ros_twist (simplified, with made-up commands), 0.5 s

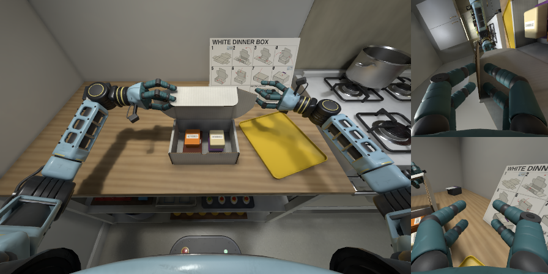R 620 -212 1025, 56 83 -1, 83 -56 -1, 40, tips 18 -28 131, 19 28 131, -19 28 131, -19 -28 131. L 525 103 1074, 1 -100 0, 31 1 -95, 9, tips 19 14 131, 19 -11 130, -19 -14 131, -19 14 131. Base. Head 0 52. Camera 127 -1 1372, 61 0 -79, 0 -100 0

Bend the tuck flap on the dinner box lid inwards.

right_twist: {linear: {x: 0.000, y: 0.000, z: 0.000}, angular: {x: 0.00, y: 0.00, z: 0.00}}
right_gripper: {position: 0.041}
right_thumb: {thumb_x: 0.000, thumb_y: 0.000, thumb_z: 0.000}
right_index: {index_x: 0.000, index_y: 0.000, index_z: 0.000}
right_middle: {middle_x: 0.000, middle_y: 0.000, middle_z: 0.000}
right_ring: {ring_x: 0.000, ring_y: 0.000, ring_z: 0.000}
left_twist: {linear: {x: 0.000, y: 0.000, z: 0.048}, angular: {x: -0.02, y: 1.15, z: 0.00}}
left_gripper: {position: 0.023}
left_thumb: {thumb_x: 0.000, thumb_y: 0.017, thumb_z: 0.000}
left_index: {index_x: 0.000, index_y: -0.030, index_z: 0.004}
left_middle: {middle_x: 0.000, middle_y: -0.016, middle_z: 0.001}
left_ring: {ring_x: 0.000, ring_y: 0.019, ring_z: -0.001}
cmd_vel: {linear: {x: 0.000, y: 0.000}, angular: {z: 0.000}}
head: {pan: 0.00, tilt: 0.00}
